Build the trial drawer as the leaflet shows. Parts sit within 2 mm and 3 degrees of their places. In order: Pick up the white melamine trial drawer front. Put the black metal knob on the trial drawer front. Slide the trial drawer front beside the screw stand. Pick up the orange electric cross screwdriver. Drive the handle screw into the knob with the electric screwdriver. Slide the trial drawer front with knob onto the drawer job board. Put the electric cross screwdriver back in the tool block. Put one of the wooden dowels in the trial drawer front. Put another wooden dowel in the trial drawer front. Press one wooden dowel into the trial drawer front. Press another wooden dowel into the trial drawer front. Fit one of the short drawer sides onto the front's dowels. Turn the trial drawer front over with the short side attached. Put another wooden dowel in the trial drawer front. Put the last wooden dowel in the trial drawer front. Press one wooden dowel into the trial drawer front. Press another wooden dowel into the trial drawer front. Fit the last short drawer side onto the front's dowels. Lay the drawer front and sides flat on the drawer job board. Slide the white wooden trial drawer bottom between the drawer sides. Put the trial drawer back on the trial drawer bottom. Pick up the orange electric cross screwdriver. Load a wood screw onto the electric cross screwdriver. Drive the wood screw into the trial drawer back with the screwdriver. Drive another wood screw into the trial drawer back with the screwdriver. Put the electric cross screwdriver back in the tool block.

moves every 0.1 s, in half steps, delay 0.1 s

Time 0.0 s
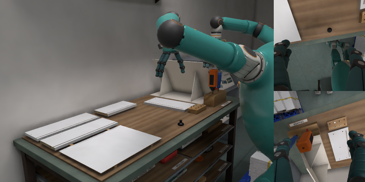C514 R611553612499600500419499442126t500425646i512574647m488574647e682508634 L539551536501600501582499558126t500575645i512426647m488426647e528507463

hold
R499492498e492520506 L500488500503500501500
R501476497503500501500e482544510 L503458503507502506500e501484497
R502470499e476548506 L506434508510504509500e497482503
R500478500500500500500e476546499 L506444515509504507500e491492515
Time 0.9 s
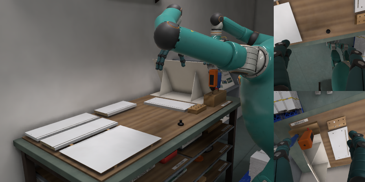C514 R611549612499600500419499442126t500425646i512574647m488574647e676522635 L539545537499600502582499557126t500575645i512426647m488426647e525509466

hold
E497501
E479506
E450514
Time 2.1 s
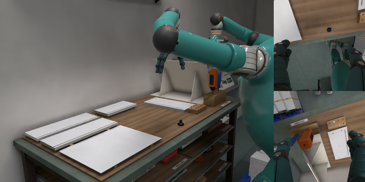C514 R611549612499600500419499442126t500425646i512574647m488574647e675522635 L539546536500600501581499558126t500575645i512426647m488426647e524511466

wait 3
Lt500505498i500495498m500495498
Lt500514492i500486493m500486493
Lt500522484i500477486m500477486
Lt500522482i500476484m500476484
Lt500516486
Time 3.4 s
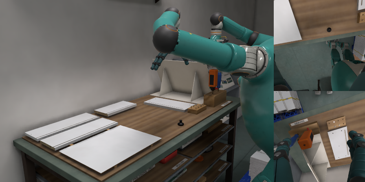C514 R611549612499600500419499442126t500425646i512574647m488574647e675522635 L539546536500600501581499558126t500602626i512398629m488398629e524511466

L507548578499506486500t500495504i500504503m500504503
L506560596500506484500i500500499m500500499
L507562599503504484500t500496503i500502500m500502500
L508560594505500486500t500497503i500503501m500503501
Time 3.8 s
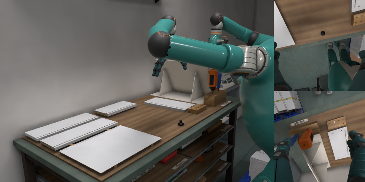C514 R611549612499600500419499442126t500425646i512574647m488574647e675522635 L540555550509600500583492555126t500595631i512404633m488404633e520518480

L509558593503498487500i500505502m500505502
L509558596504496490500i500501501m500501501
L508560597505494491500t500488507i500510506m500510506
L508562597505492491500t500498501i500503502m500503502
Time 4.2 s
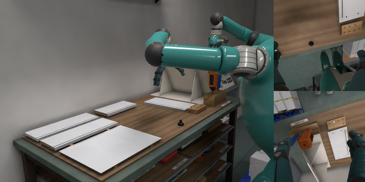C514 R611549612499600500419499442126t500425646i512574647m488574647e675521635 L542568571519598502581483556126t500592634i512408635m488408635e518528498

L508560594505492494500t500491505i500508504m500508504
L508558594504492498500t500504498i500498499m500498499
L509558596504490501500i500498499m500498499
L511558594503490505500
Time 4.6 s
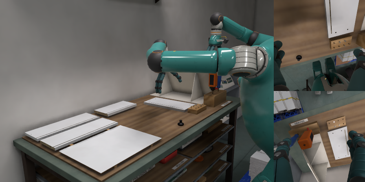C514 R611549612499600500419499442126t500425646i512574647m488574647e675521635 L544581593524597505577477560126t500585638i512414638m488414638e522537516

L509558596502490510500
L509556599498488514500
L509554593495484517500
L510546580493482520500
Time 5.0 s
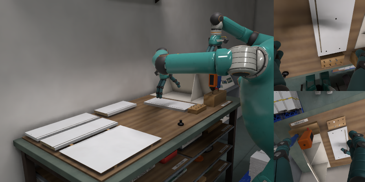C514 R611549612499600500419499442126t500425646i512574647m488574647e675521635 L546594614519598506573482566126t500590636i512412637m488412637e532542535

L507536565490482523500
L505528555490484523500
L503522542491488519500
L500510521496494510500
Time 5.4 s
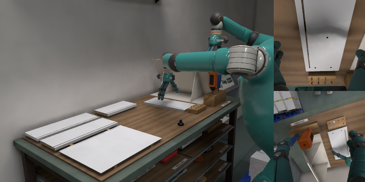C514 R611549612499600500419499442126t500425646i512574647m488574647e675521635 L548603629503600500566498575126t500590636i512411637m488411637e551543554

hold
hold
hold
hold
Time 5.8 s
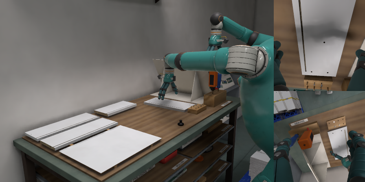C514 R611549612499600500419499442126t500425646i512574647m488574647e675522635 L548605631499600498564502577126t500590636i512411637m488411637e557542558

L504536501
L506568502
L505564504
L502536504
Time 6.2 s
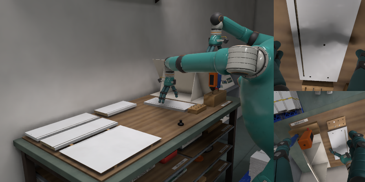C514 R611549612499600500419499442126t500425646i512574647m488574647e675522635 L549612632499600498564502577126t500590636i512411637m488411637e559546559

L500518500
R500500500
L500500500
Lt500496503i500503503m500503503
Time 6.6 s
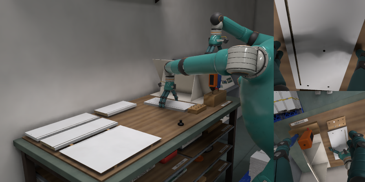C514 R611549612499600500419499442126t500425646i512574647m488574647e675521635 L549617632499600499564502577126t500590636i512411637m488411637e561549560

Lt500495503i500504503m500504503
Lt500495503i500505503m500505503
Lt500496503i500506504m500506504
Li500505503m500505503
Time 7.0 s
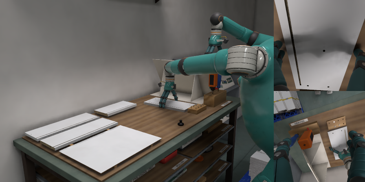C514 R611549612499600500419499442126t500425646i512574647m488574647e675522635 L549617632499600499564502577126t500585639i512415640m488415640e561549560

Lt500497502i500504503m500504503
Lt500495503i500505503m500505503
Li500504503m500504503
Li500505503m500505503
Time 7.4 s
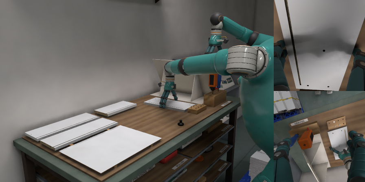C514 R611549612499600500419499442126t500425646i512574647m488574647e675522635 L549617632499600499564502577126t500583641i512420643m488420643e561549559

Lt500495503i500501501m500505503
Lm500501500
Lt500495503
Lt500496502
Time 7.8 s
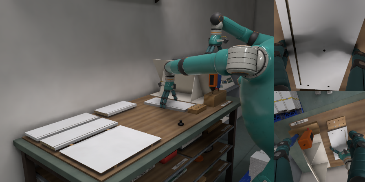C514 R611549612499600500419499442126t500425646i512574647m488574647e675522635 L549617632499600499564501577126t500581643i512421645m488422645e561549559

Lt500495502i500507503m500507503
Lt500491503i500511504m500512505
Lt500487505i500514505m500515506
Li500512504m500513505
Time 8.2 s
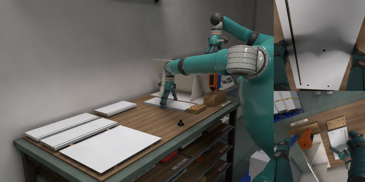C514 R611549612499600500419499442126t500425646i512574647m488574647e675522635 L549617632499600499564501577126t500580643i512423645m488423645e561549559

Lt500486505
Li500510503m500511504
hold
hold
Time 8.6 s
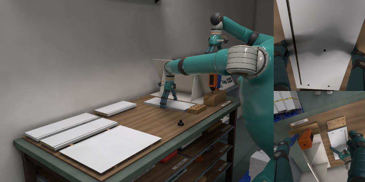C514 R611549612499600500419499442126t500425646i512574647m488574647e675522635 L549617632499600499564501577126t500579643i512424646m488425646e561548559

hold
hold
hold
hold
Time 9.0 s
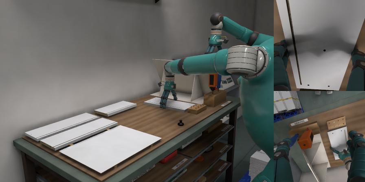C514 R611549612499600500419499442126t500425646i512574647m488574647e675522635 L549617632499600499564501577126t500579643i512424645m488424646e561548559

L500492500
L500478500
L498456499500498500500
L497440495500492500500
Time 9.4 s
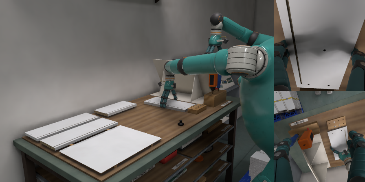C514 R611549612499600500419499442126t500425646i512574647m488574647e675522635 L549615632499600498564502577126t500579643i512425645m488424646e560548559

L490446481500482500500
L485466466500472500500
L480480459500466500500
R500504497t500504500i500496500m500496500 L482486457500464500500
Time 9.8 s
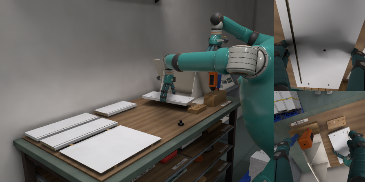C514 R611549612499600500419499442126t500425646i512574647m488574647e676521635 L547605628499600499553502585126t500579643i512425645m488424646e550543554

R497524482500498500500t500512500i500488500m500488500e504494498 L486490461500464500500
R494548468e507486498 L491492465500466500500
R492556461500498500500t500510499i500489499m500489499e504482498 L498492469501464498500
R493560459500496500500t500507499i500490499m500490499e497488497 L505496470498464499500
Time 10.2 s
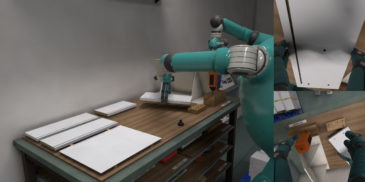C514 R610554609499600500419499441112t500435646i512564647m488564647e676520635 L543603619499600499528502596126t500579643i512425645m488424646e541542545

R492554461500496500500t500506500i500489500m500489500e489500498 L508494475500464500500
R492556461500496500500t500506500i500488500m500488500e483516498 L511496478500464500500
R493558459t500506500i500487500m500487500 L515502476498464499500
R493554459499496502500t500507500i500488500m500488500 L517494480500464500500
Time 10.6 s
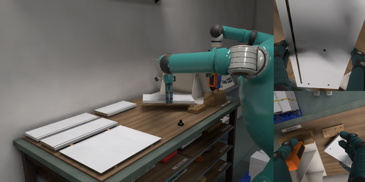C514 R608567600500600500421500439092t500442646i512552647m488552647e674520634 L545603613500600498500502600126t500579643i512424645m488424646e536543540

R493558459t500508500i500488500m500488500 L518500479500464500500
R492558461500496500500t500509500i500488500m500488500 L516498479500464500500
R492556461t500509500i500488500m500488500 L514496481500464500500
R493556459500498500500t500509500i500495500m500495500 L516498479500464500500
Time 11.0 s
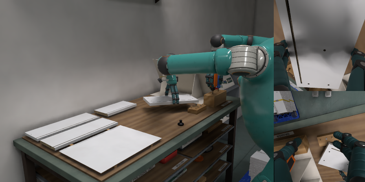C514 R606579591500600500423500437069t500451646i512538647m488538647e668527633 L549603609500600498473502596126t500579643i512425645m488424646e533544536

R492556461500496500500t500509500i500495500m500495500 L516498479500464500500
R492556461t500512500i500496500m500496500 L517498478500464500500
R493558459500496500500t500512500 L517498478500464500500
R493554462t500508499i500493499m500493499 L514498481500468500500
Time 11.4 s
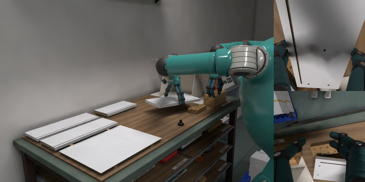C514 R604592582500600500424500435051t500462646i512530647m488530647e661535631 L552603604501600498447502585126t500579643i512425645m488424646e531544533

R496532478499498502500t500502500i500499500m500499500 L509498489500480500500
R499510492t500507499i500495499m500495499
Rt500501500i500502500m500502500
hold
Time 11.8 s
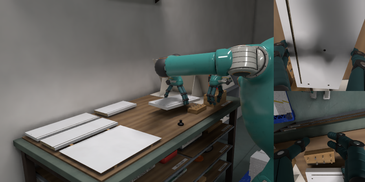C514 R603600577500600500425500434039t500470645i512526646m488526646e658539629 L554603601501600499434501575126t500579643i512425645m488424646e530545531

hold
B501503501
B501508503
B502514506
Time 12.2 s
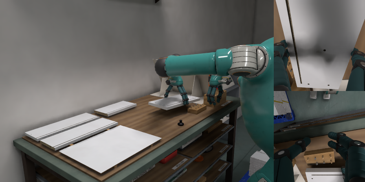C514 R603599577499600500425499434039t500471645i512527646m488527646e657540629 L554603601501600498434502575126t500579643i512425645m488424646e530545531

B504519508
B505524509
B505528511
B505531512
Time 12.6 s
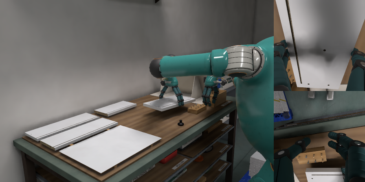C514 R594599572499600500427499432039t500471645i512528646m488528646e647540626 L545603596501600498433502574126t500579643i512425645m488424646e522545525

B506534514
B506535514
B506535514
B506535514
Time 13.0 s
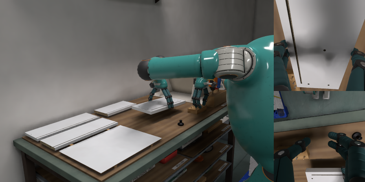C514 R578599563499600500429500429039t500471645i512528646m488528646e629539619 L528603584501600499430502571126t500579643i512425645m488424646e508545513

B506534514
L501496499 B506531513
B505528511
B504524509
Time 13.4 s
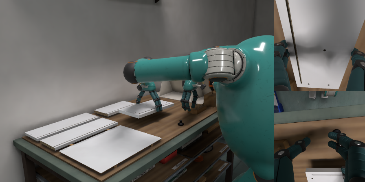C514 R562599553500600500433500426039t500471645i512528646m488528646e611539611 L511603572501600499427502568126t500579643i512425645m488424646e495545500

B503520508
B503515506
R501500501 B502509504
hold
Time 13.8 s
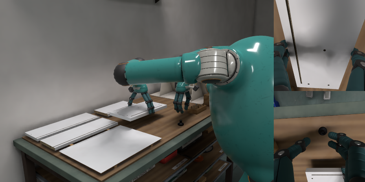C514 R553599547500600500434500425039t500471645i512528646m488528646e600539606 L501603564501600499425502566126t500579643i512425645m488424646e487545492

hold
hold
hold
hold
